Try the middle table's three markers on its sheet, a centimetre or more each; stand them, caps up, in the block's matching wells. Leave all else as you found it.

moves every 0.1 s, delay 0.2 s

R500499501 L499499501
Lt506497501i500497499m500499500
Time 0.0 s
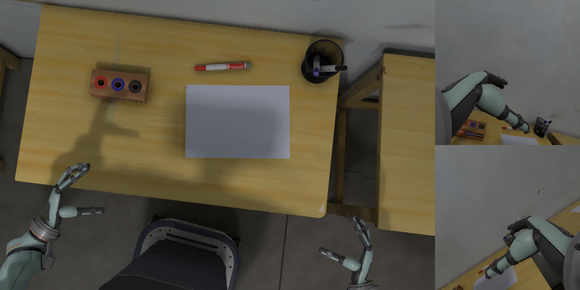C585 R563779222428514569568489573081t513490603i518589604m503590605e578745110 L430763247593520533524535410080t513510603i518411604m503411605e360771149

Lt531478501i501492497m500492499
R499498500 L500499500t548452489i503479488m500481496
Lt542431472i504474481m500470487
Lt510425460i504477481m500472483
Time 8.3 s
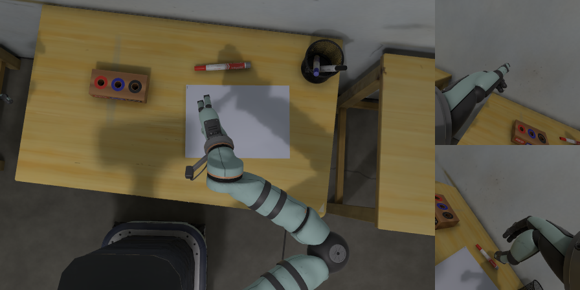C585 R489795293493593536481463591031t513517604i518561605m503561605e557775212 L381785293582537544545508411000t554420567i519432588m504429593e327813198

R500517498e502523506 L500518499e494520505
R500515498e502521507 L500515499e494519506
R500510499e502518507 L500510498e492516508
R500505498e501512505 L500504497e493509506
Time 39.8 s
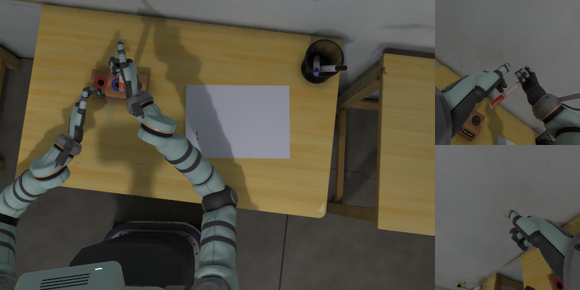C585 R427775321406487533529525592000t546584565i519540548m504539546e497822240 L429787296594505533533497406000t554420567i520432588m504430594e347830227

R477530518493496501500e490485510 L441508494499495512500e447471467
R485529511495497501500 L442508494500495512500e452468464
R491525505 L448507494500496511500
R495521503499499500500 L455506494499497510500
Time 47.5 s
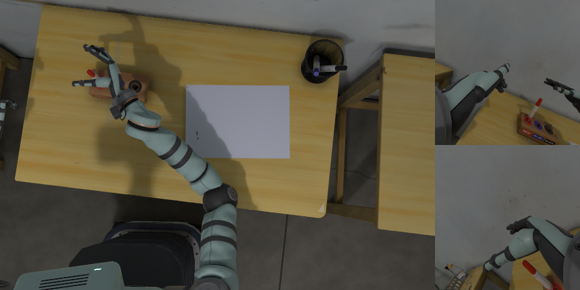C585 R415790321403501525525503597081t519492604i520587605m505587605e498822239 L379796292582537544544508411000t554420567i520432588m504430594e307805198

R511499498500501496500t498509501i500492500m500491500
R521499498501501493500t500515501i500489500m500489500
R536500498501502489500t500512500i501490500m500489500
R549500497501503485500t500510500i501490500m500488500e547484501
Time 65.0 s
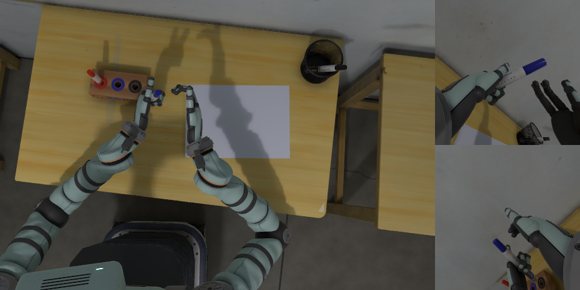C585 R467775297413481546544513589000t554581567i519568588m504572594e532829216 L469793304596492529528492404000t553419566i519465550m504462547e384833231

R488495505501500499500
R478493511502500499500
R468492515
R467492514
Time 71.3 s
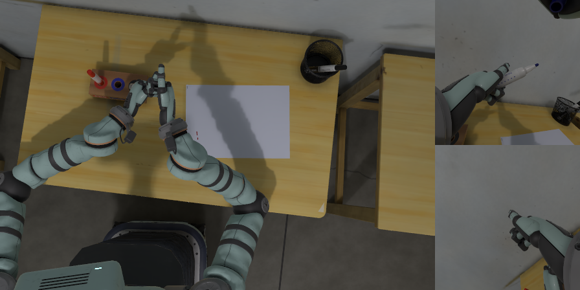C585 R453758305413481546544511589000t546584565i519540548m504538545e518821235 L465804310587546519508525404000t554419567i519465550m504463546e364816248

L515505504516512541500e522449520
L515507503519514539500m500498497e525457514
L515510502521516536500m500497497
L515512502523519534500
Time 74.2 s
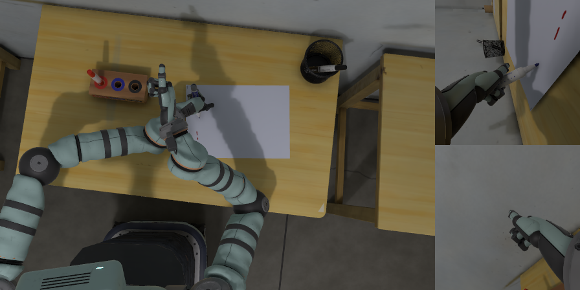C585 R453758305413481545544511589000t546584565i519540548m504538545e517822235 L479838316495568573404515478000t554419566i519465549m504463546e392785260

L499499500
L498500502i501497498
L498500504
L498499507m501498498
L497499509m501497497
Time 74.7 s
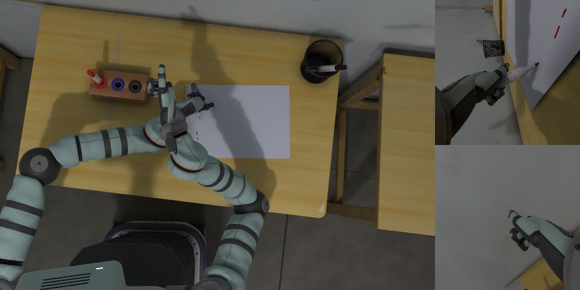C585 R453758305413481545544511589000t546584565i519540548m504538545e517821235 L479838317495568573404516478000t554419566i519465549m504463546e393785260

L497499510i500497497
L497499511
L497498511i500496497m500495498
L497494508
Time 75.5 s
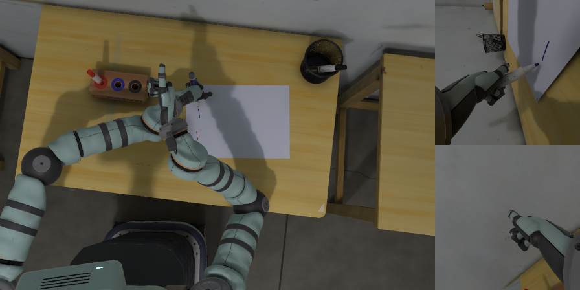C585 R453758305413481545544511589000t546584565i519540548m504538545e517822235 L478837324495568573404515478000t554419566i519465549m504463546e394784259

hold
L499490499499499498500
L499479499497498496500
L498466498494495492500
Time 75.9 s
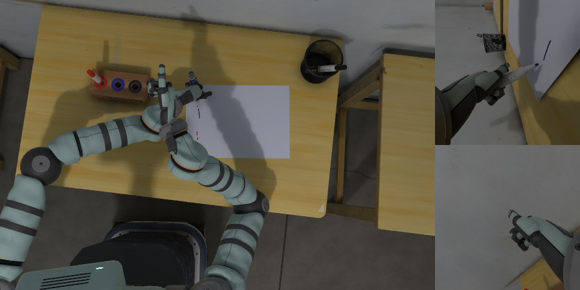C585 R453758305413481545544511589000t546584565i519540548m504538545e517821235 L478836324495568573404516478000t554419566i519465550m504463546e394783260

L496457497490491487500e488478505
L493458494484487479500e483485505
L490466492480483473500i500498497m500498498e478498503
L488473492479481470500i500497497m500497498e477507502
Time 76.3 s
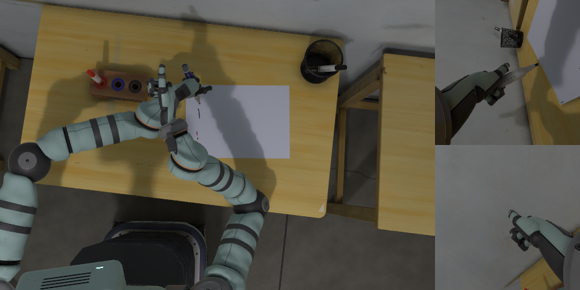C585 R453758305413481545544511589000t546584565i519540548m504538545e517822236 L477821323499577563410527466000t554419566i519465550m504463546e390776261

L488478491478481470500
L488480491478482470500
L488481491479482469500i501496497m500495497
L487484490480484467500
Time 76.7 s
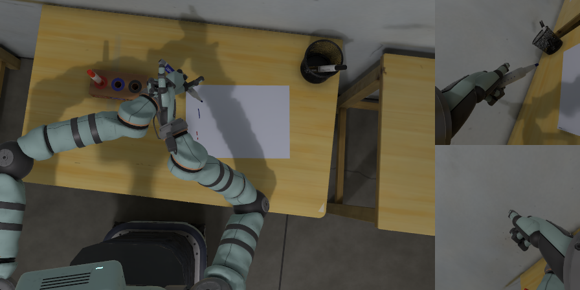C585 R453758305413481545544511589000t546584565i519540548m504538545e517822235 L473811319523590538442544432000t554419566i519465549m504463546e380778263

L487487490481486466500
L487491489483489464500m500495498e478539488
L487494489486491462500e481546482
L488495488487491461500e488554476
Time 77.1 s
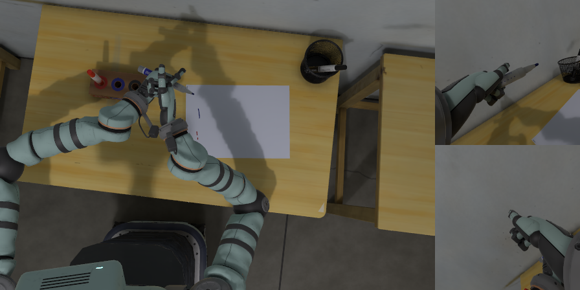C585 R453758305413481545544511589000t546584565i519540548m504538545e517822236 L469804314560578521482538409000t554419566i519465549m504463546e370789261

L490495487487491461500
L494494486487492461500
L499491485488492461500
L510485484489492465500e540546461
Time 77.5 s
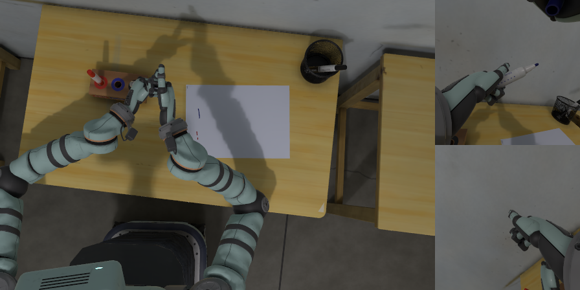C585 R453758305413481545544511589000t546584565i519540548m504538545e517822235 L465800310591536519512519403000t554419566i519465549m504463546e364811251

L519480484491493471500e550531467
L518479488494495481500e540515480
L511481493497498491500
L506484497m500496498
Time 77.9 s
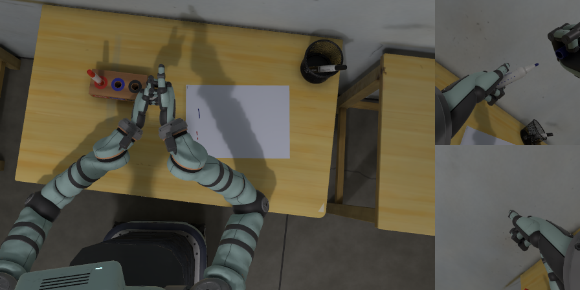C585 R453758305413481545544511589000t546584565i519540548m504538545e517821235 L469792304596494526526493404000t554419566i519465549m504463546e379831235

L503486498i500497498
L503485498m500497498
L503484498
L503484498
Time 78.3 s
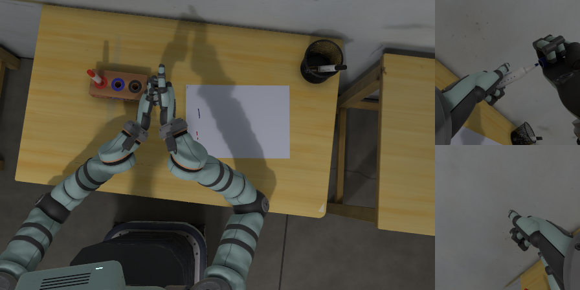C585 R453758305413481545544511589000t546584565i519540548m504538545e517821235 L472786303596491527526490404000t554419566i519465550m504463546e386830234

R499499499 L503485499
R498501499 L502488499
R498503499 L501492499
R498504499 L501491498
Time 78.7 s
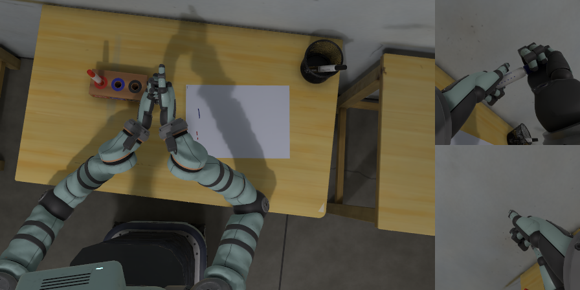C585 R453758305413481545544511589000t546584565i519540548m504538545e517822235 L474780303596491527526490404000t554419566i519465550m504463546e389828236

R498506499 L501490498
Rm500505498
R498506499t501500500 L502491498m501496498
Rt503499501 Li501496497m501495498
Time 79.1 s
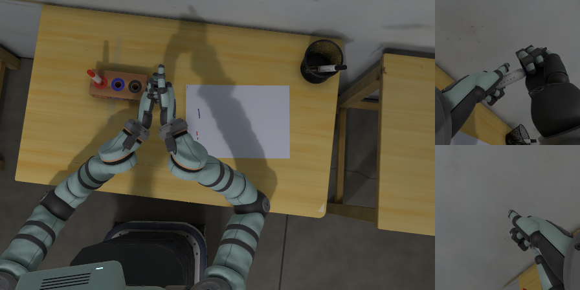C585 R453759305413483545544510589000t546584566i519540548m504538545e518821235 L474779303596489528527490404000t554419567i519465550m504463546e390828236

R498505499t505498501
Rt506497501
hold
Lt505505501i501497494m500500495
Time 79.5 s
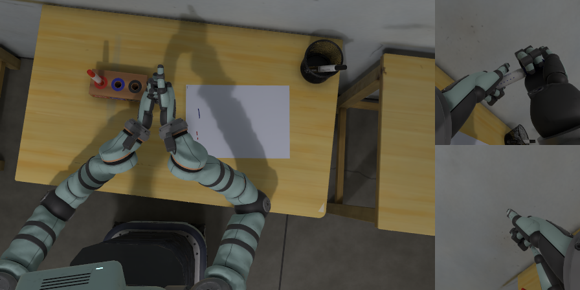C585 R453759305412484545544510589000t551582566i519540548m504538545e518821236 L474779303595488528526490404000t554420567i519465549m504463546e390828236

Lt503514504
hold
hold
L500496499500500502500t499504501
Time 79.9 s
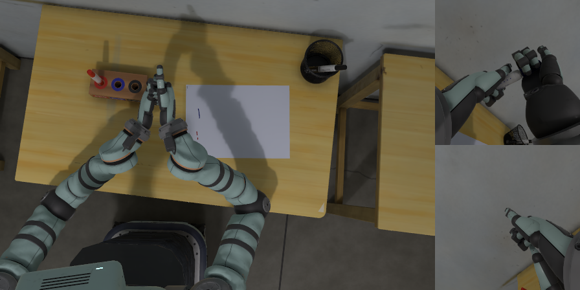C585 R453760305413484546544510589000t554580567i519540548m504538545e518821235 L474778303595488527526490404000t556426569i519466546m504465542e390828236

Lt499502501
Lm501498500
hold
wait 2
R498502499 L501495498
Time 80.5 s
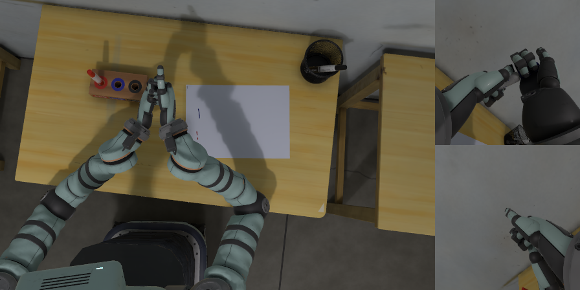C585 R453760305413482546544510589000t554580567i519540548m504538545e518822235 L474778303596489527526490404000t554429567i519467546m504465541e390827237

R498504499 L501494498
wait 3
L501493498
R497504499
L501493498
R498505499 L501492498
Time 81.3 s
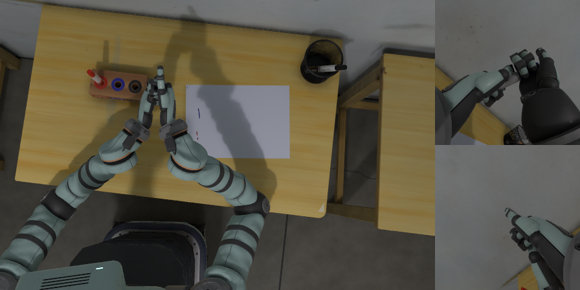C585 R453760305413483546544510589000t554580567i519540548m504538545e518822235 L474778303595488527526490404000t554429567i519467546m504465541e391827236

R498505500
R498506500 L502491499
hold
R497506499 L502491498
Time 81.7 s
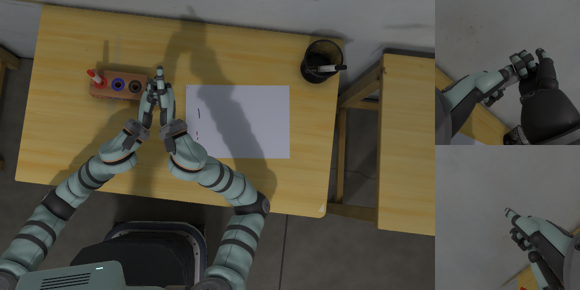C585 R453761305412484546545510589000t554580567i519540548m504538545e518822235 L474778303595488527526490404000t554429567i519467546m504465541e391827236

hold
hold
hold
R499503499 L501494498e498493508
R499500499 L500497498e497494507
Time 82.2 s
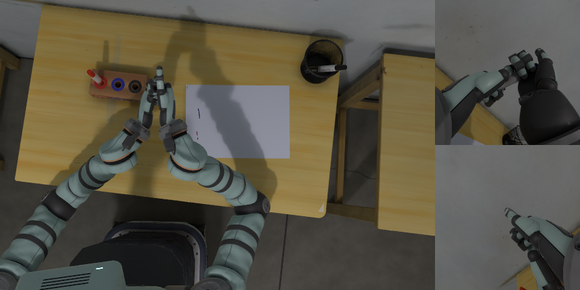C585 R453761305412484546545510589000t555580567i519540548m504538545e518822235 L474778303595487527526490404000t554429567i519467545m504465541e391827236

R499497500 L500499498e497496505
R500496500 L499502499
R500496499 L499502499
R499497499t498501500
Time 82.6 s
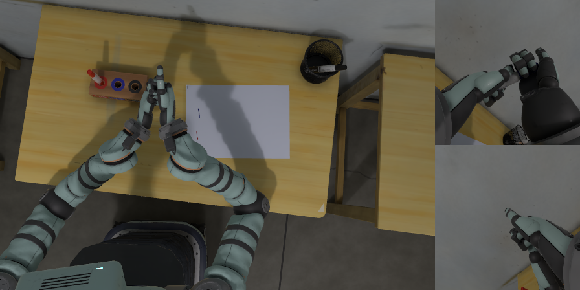C585 R453760305413483546545511589000t554580567i519540548m504538545e517822235 L474778303596488527526490404000t554429567i519467546m505465541e390827237

Rt495503499
Rt494503499
Lt501496502i500495505m500498509
Rt498501500 Lt499489500i500485522m500488530
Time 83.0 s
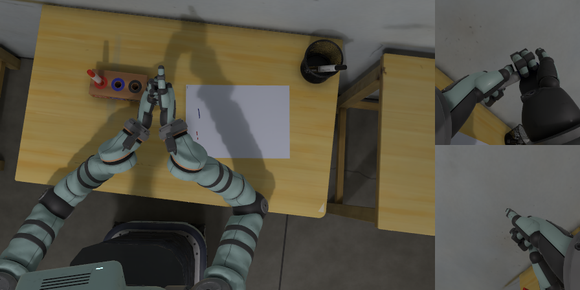C585 R453760305413481546545511589000t552581566i519540548m504538545e517823235 L474778303596490527526490404000t555429567i519467546m505465541e390827237

Rt502499501 Li501463536m500459546
Rt505498501 Lt496492497i502448534m496441540
Lt495495497i502458519m498462522
Li500489505m502491504
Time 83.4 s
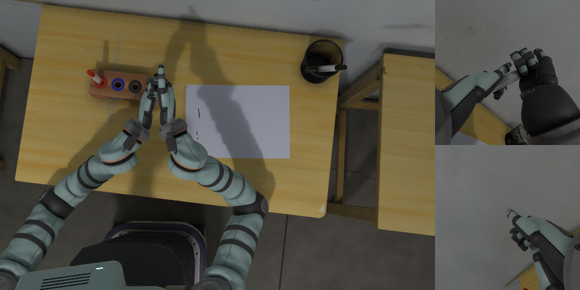C585 R453760305413481545544511589000t551582567i519539548m504538545e517823235 L474778303596490527526491404000t556420567i519447578m503446582e390827237

L498499499t496497499i499510500m502511500
L491500497i499514500m501511499
L481501494t501501501e483505499
L468502492500499501500t503503502e465504502
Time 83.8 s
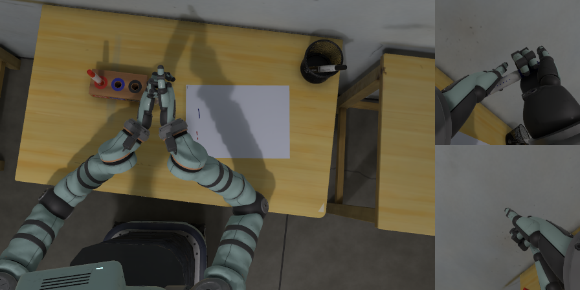C585 R453760305413481545544511589000t555580567i519539548m504538545e517823235 L473779303596490527526491404000t552416565i520427588m504425594e389827237

L458504490500499502500t504504502e455504500
L449505490500499504500t501502501e455508492
R498499500 L443508491500498507500t501501501e453507488
R493504505498500500500 L441509492500497510500e447501488
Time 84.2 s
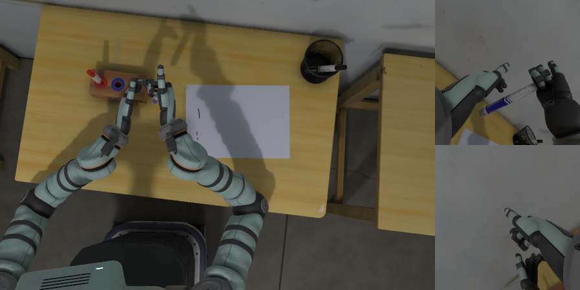C585 R453760305413481545544511589000t555580567i519539548m504538545e517822235 L458781299596493529528491404000t554419566i519432589m504429593e376829237

R486511511496499501500 L440509493500496511500e443495487
R478520520493499502500 L439510493500496511500e442491483
R471527528491499502500 L439510493500496511500t500501500e441488479
R465532533489498502500 L440509493500496511500e443483474
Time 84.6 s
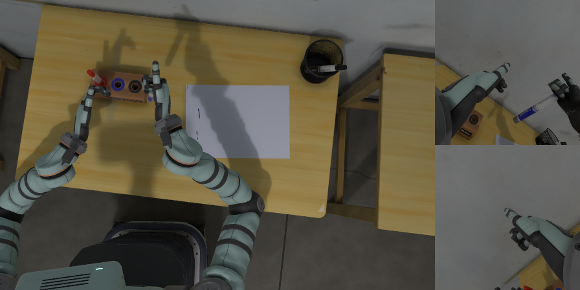C585 R449764309413482545543515589000t555580567i519539548m504538545e515823235 L432786297594506534534496406000t555419567i519432589m504429593e354830231

R464535536489498502500 L441509493500496511500e445479469
R466535534489498502500 L441509493500496512500
R470535529490499502500 L442510493500496511500
R478534521492499502500 L447509493500497510500t500499500
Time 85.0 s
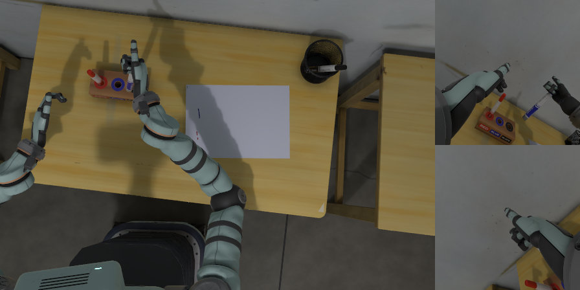C585 R432781326412486545539532586000t555580567i519539548m504538545e500822240 L402792294589524540541503409000t555420567i519432589m504429593e323821216

R486533513495499501500e490500501 L455507494500497509500
R493528508497500500500e496502499 L466505495500497507500
R498522504e497503498 L477503497500498505500t499500500
R500512501 L489501498
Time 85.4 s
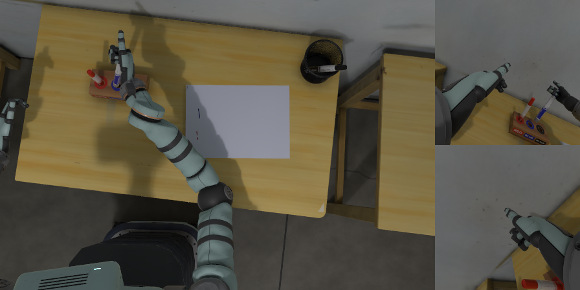C585 R424794333411488545537540584000t555580567i519539548m504538545e495822241 L383796292583534543544508410000t555420567i519432589m504429593e311812203

hold
L501498499
R501498499
hold
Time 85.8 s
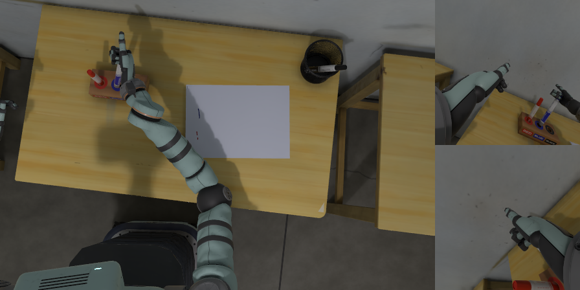C585 R424799334412489545537541583000t555580567i519539548m504538545e494823240 L379797292582537544544509411000t554420567i519432589m504429593e308808198

hold
hold
R502497499 L502499499
hold
L502498499
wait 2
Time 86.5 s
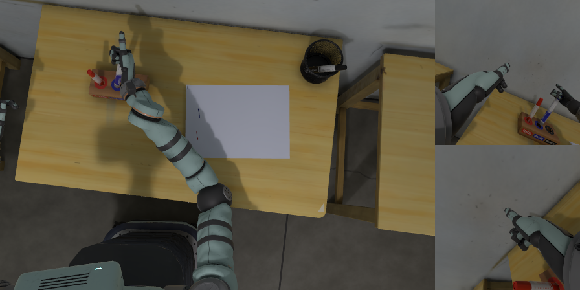C585 R424799334412489545537541583000t555580567i519539548m504538545e494823240 L379797292582537544544509411000t554420567i519432589m504429593e308808198

R502503499500501501500
R503506500500501502500
R503505501
R504503502501500501500
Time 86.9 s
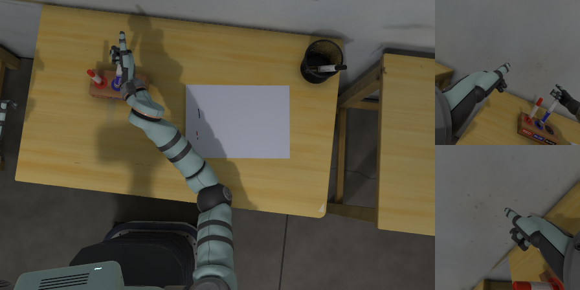C585 R424799334412488546538541583000t555580567i519539548m504538545e494823239 L379797292582537544544509411000t554420567i519432589m504429593e308808198

R503500501502501498500
R500498498504501495500
R494497492508501492500
R488498486511501489500
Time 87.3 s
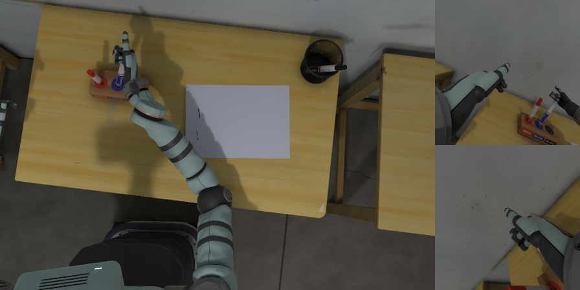C585 R425802335412488546538540583000t555580567i519539548m504538545e494824239 L379797292582537544544509411000t554420567i519432589m504429593e308808198

R484501482512501488500
R482504480513501488500
R483506481513501488500
R486509484511500490500e494508490
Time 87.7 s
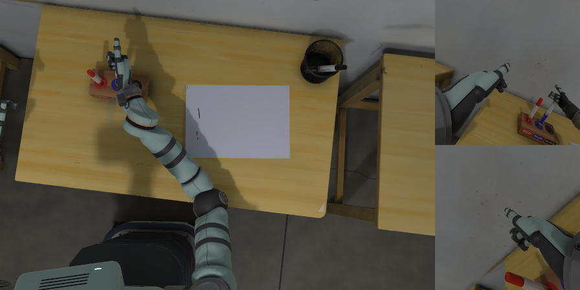C585 R420802330412495547545521587000t555580567i519540548m504538545e491827236 L379797292582537544544509411000t554420567i519432589m504429593e308808198

R492511490506500495500e498505494
R498511496e499504496
R501509499e499503497
R502506499e499501498
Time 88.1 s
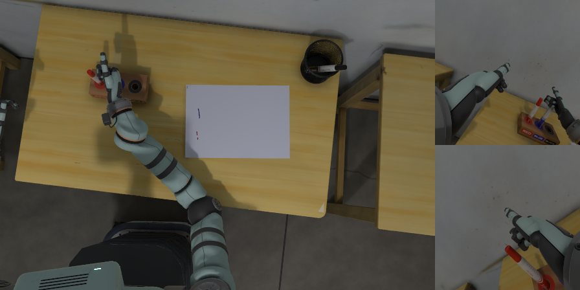C585 R414807324412500547547501588000t555580567i519539548m504538545e487832230 L379797292582537544544509411000t554420567i519432589m504429593e308808199

R501503499e499500498
R501501499e499500500
Re499500501
hold
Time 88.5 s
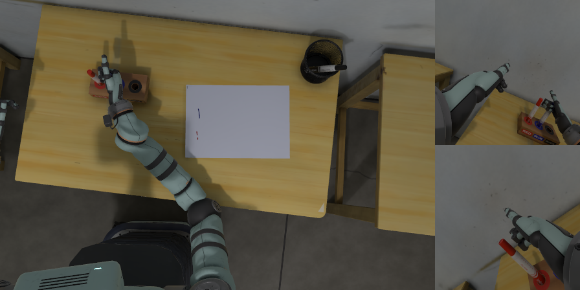C585 R414810324412500547547501588000t555580567i519539548m504538545e487832229 L379797292582537544544509411000t554420567i519432589m504429593e308808198

hold
hold
Ri500502497m500503496
Ri500500507m500500509
Ri500506522m500507524
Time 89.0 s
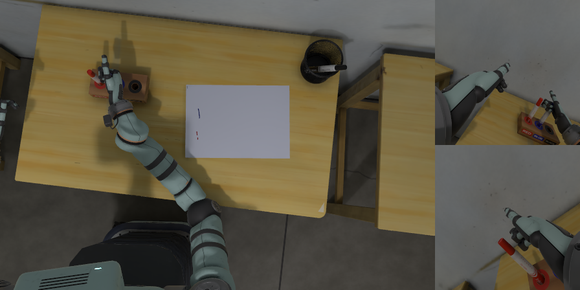C585 R414811324412500547547501588000t555580567i519539548m504538545e487832229 L379797292582537544544509411000t554420567i519432589m504429593e308808199

Ri500510525m500510530
Ri499510519m500514524
Rt499500500i499507508m500509512
hold
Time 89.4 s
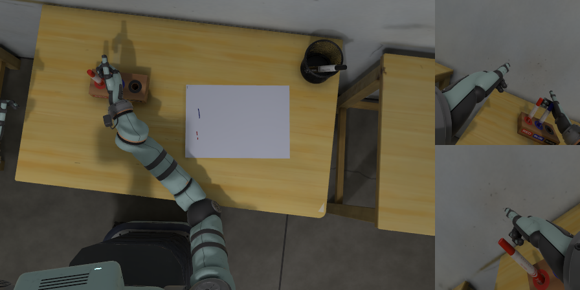C585 R414811324412500547547501588000t554580567i519545570m504544570e487832229 L379797292582537544544509411000t554420567i519432589m504429593e308808199

hold
R502495498
R504488496
R505478495
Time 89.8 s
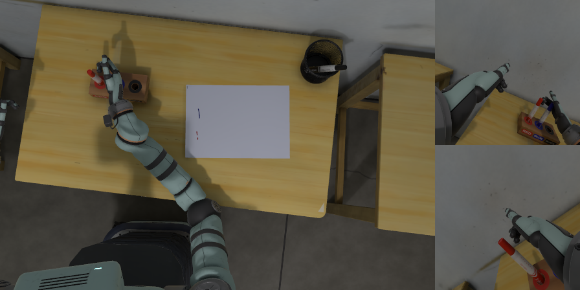C585 R414811324412500547547502588000t554580567i519549574m504550578e487832229 L379797292582537544544509411000t554420567i519432589m504429593e308808199

R506467496
R512464495
R524468492e523492509
R528475491
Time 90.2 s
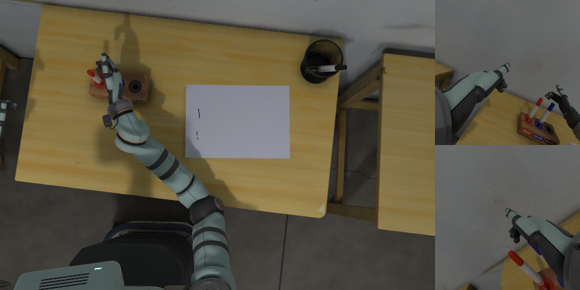C585 R416800323412500547547502588000t554580567i518549574m504550578e489831232 L379797292582537544544509411000t554420567i519432589m504429593e308808199

R524483492
R516490494
hold
hold
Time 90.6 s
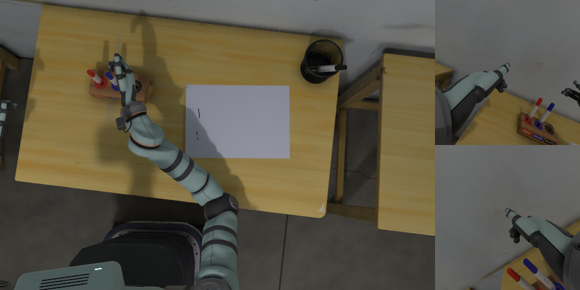C585 R426791320412500547547502588000t554580567i518549574m504550578e498829234 L379797292582537544544509411000t554420567i519432589m504429593e308808198

hold
R501498499
Rt502498501i500500503m500500501
Rt510482512i500504516m500502506
Rt506455528i500518529m500513519
